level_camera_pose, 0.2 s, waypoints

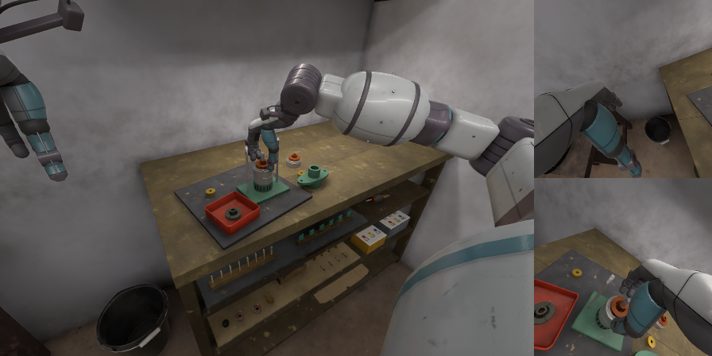R -11 323 621, -1 100 2, -58 -2 81, 59, tips 23 19 153, 33 97 154, 9 99 154. L -361 166 330, 0 100 0, 79 0 -61, 119, tips 22 14 152, 30 -130 154, 6 -130 154. Camera 448, 0 53 85, 100 0 0
R497581405499600502442498581059t500500500i500500500m500500500 L410541333500600500579500439119t500500500i500500500m500500500

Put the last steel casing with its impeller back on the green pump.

R497580405499600502442498581069t499493500i501506500m500505500 L410541332
